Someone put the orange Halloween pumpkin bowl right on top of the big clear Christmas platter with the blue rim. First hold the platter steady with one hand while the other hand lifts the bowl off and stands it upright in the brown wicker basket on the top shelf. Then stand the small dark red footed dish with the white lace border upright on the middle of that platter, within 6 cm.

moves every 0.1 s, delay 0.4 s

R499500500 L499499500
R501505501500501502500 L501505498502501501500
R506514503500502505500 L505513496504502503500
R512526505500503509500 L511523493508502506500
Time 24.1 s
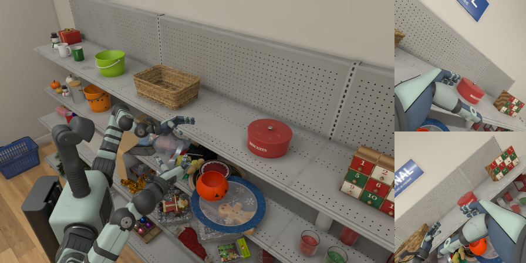C535 R477656432483501599598508517081t513490603i518589604m503590605r489590602e420690334 L487672505586501450450514414080t513510603i518411604m503411605r489410602e401686558

R517537506501504513500 L515532490511503508500
R519545507501505516500t500503501i500497501m500496500r500496500 L516540487513504509500t500497501i500503501m500504500r500504500
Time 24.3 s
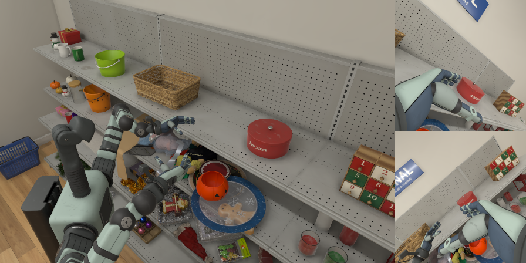C535 R478657432484501599598509516081t513490603i518589604m503590605r489590602e420690334 L487673504586502449450514415080t513510603i518411604m503411605r489410602e401686558

R520548508500506518500t500507501i500493501m500493500r500493500 L515545487515503510500t500493501i500507501m500507500r500507500
R519549508500506518500t500510501i500490501m500490500r500490500 L513548489516502510500t500490501i500510501m500510500r500510500
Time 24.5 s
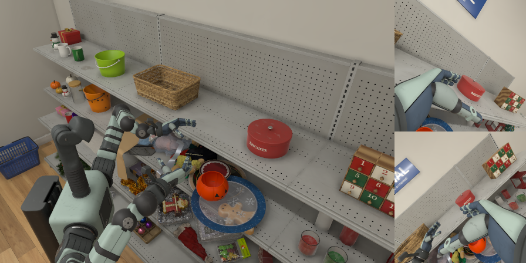C535 R480662433486500599598515514081t513490603i518589604m503590605r489590602e421691334 L489678503585508448448517416080t513510603i518411604m503411605r489410602e403687558

R518550507501506517500t500511500i500489500m500489500r500490500 L511549491515502510500t500489500i500511500m500511500r500511500
R517551507501507517500t500511500i500490500m500489500r500489500 L510549494515501509500t500489500i500510500m500511500r500511500e523504493
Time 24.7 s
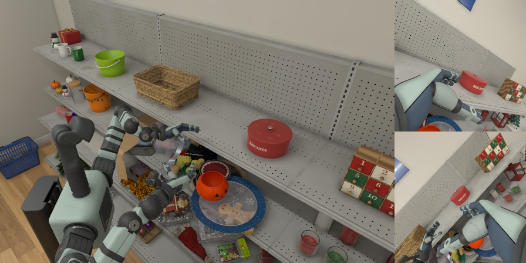C535 R485672435490497599596527511081t513490603i518589604m503589605r489589602e423692334 L493687500583519447444521420080t513510603i518411604m503411605r489411602e406688557

R516551507500507517500t500510500i500490500m500489500r500489500 L510550498515500509500t500489500i500510500m500511500r500511500
R515551507500507518500t500513500m500496500r500494500 L510551503515499508500t500489500i500511500m500511500r500511500
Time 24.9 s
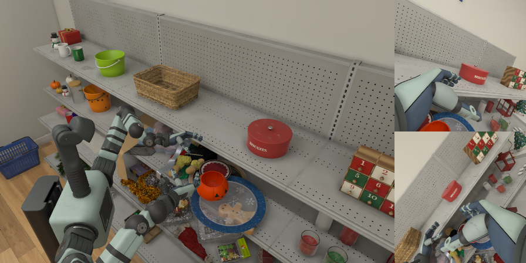C535 R491686437496496600590543506070t513498605i518580606m503581605r490581602e425694335 L497701497579534450440528425070t513502605i518420606m503419605r490419602e410687556

R514552507501507518500t500501500i500501500r500499500 L509549509516498507500t500494500i500502500m500501500r500505500
R513552507501507517500t500501500i500499500m500498500r500499500e519513509 L510545516516497507500t501480497i500510499m500505499r500505500
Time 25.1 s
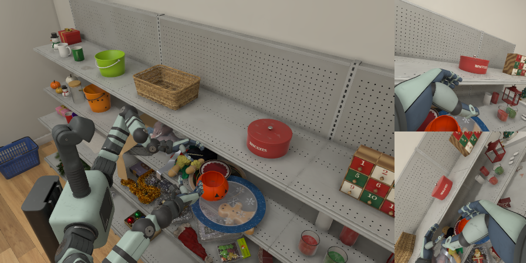C535 R494694438500494600586551503060t513503604i518575605m503576605r490576602e428695336 L499709496577543453439531427060t513497605i518425605m503424605r490424602e414688554

R512551506501507517500t501511498i500493499m500495499e519514510 L512540522516496507500t500499500i500502500m500502500r500502500
R511552506501508517500t502526495i500483498m500491499r500498500e519513511 L514534528517494506500t500499500i500503500m500505500r500503500
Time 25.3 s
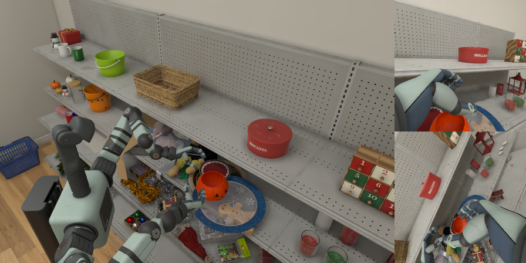C535 R499708440508495600576565498046t513511605i518569606m503571605r490570602e432697337 L502724498574555461437537432044t513489605i518433606m503432605r490432602e419689552

R510552506500508517500t500498500i500501500m500499500e519513512 L516528532517493505500t500493499i500507499m500504500
R508552505500508517500t499490501i500505500r500499500 L516523532516494505500t500502500i500501500m500502500
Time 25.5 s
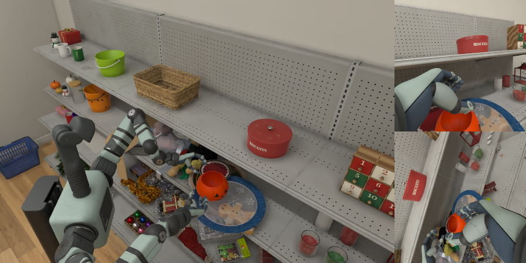C535 R502720441513495599566575495048t513510605i518570606m503570605r490570602e436700339 L505734502572563470437542435033t513481604i518436605m503433605r490434602e423691551

R507553505501508517500t499484502i500509501 L514519531515494504500i500499500
R507552505501509517500m500502500 L510513526512495503500
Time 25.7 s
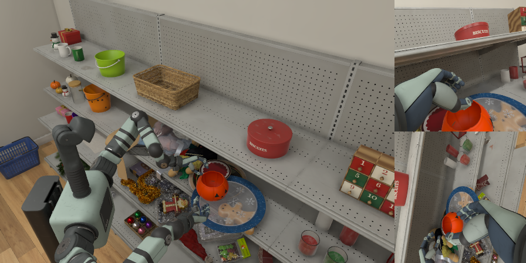C535 R505732442520496598556583492024t514525602i518560605m503565604r490569602e439702341 L509741509570569482438548438034t513483604i518437605m503435605r490435602e426694551

R506552504501509517500 L507509518509496502500
R505552503501509516500t500499500 L503505510505498501500
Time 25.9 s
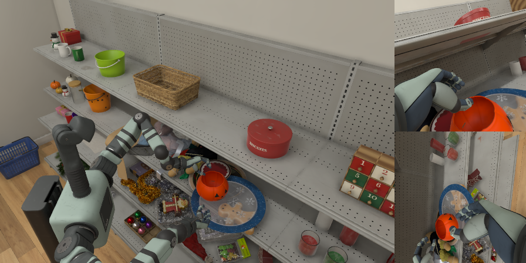C535 R507741443525498597547588490036t513517604i518565605m503567605r490569602e443705344 L512745514569572491438552440027t513478604i518441605m503437605r490436602e428696551

R504552503501509516500 L500501504
R503550504501509516500
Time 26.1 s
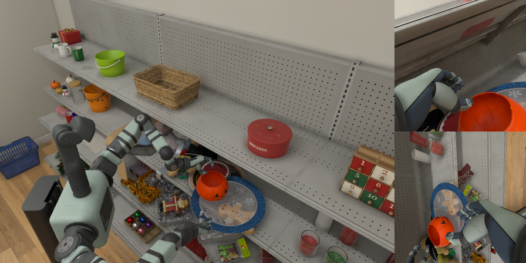C535 R509752444531501595534593488045t513511604i518568606m503568605r490569602e447709347 L515749521567574501440556443034t513484604i518438605m503437605r490436602e429697551

R502546504501508515500
R501538503500506512500
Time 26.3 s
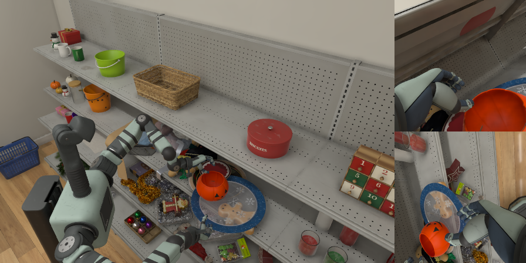C535 R511767445539505592518598487046t513510604i518569606m503569605r490569602e451713350 L516751524567574506440558445035t513484604i518437605m503437605r490436602e430697550

R500527501500505508500
R500514500500503505500
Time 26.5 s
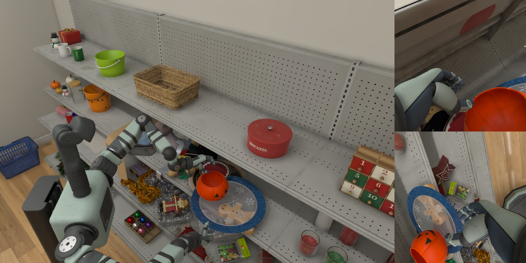C535 R511776446543508590508599487046t513510604i518569606m503569605r490569602e454718354 L516750524567574505440558445035t513484604i518437605m503437605r490436602e429698551

R499505500
hold
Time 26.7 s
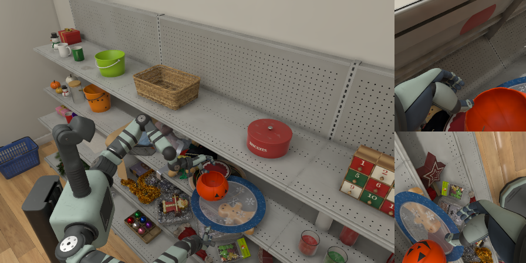C535 R512786447546513588496599487046t513510604i518569606m503569605r490569602e456721357 L516750524567574505440558445035t513484604i518437605m503437605r490436602e429698551

R499499499
hold
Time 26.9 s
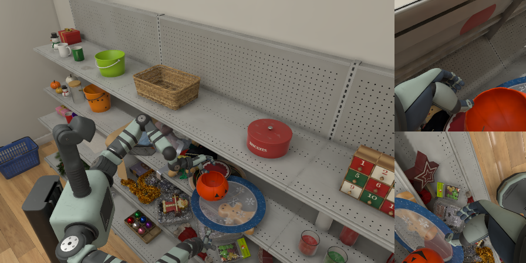C535 R512789447548514587493599488046t513510604i518569606m503569605r490569602e457723358 L516750524567574505440558445035t513484604i518437605m503437605r490436602e429698551

hold
L499499498
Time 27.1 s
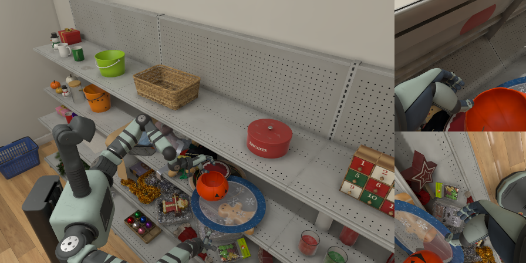C535 R512789447548514587493599488046t513510604i518569606m503569605r490569602e457723358 L516750524567574505440558445035t513484604i518437605m503437605r490436602e429697551

R498498498 L498498498
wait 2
R499499500
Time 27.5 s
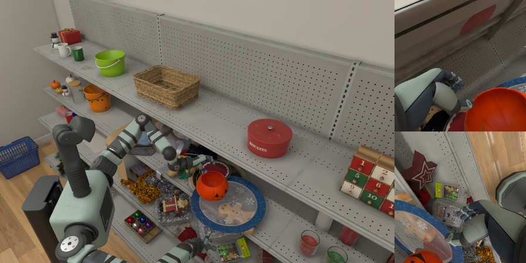C535 R512789447548514587493599487046t513510604i518569606m503569605r490569602e457723358 L516750524567574505440558445035t513484604i518437605m503437605r490436602e429697551

hold
R499500502
